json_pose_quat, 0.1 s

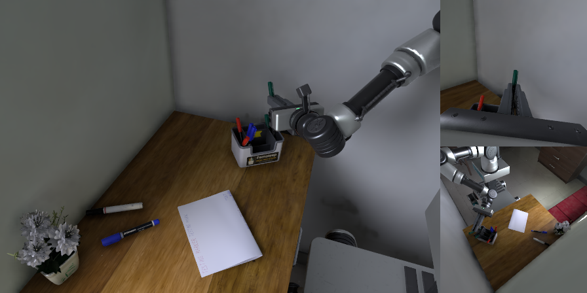R 465 -372 177, 55 -80 -24, -82 -57 0, 9. Camera 343 445 670, 26 -73 -64, -94 -34 1
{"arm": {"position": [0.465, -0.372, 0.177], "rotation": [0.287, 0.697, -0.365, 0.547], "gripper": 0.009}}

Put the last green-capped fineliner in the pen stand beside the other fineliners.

{"arm": {"position": [0.465, -0.372, 0.169], "gripper": 0.000}}
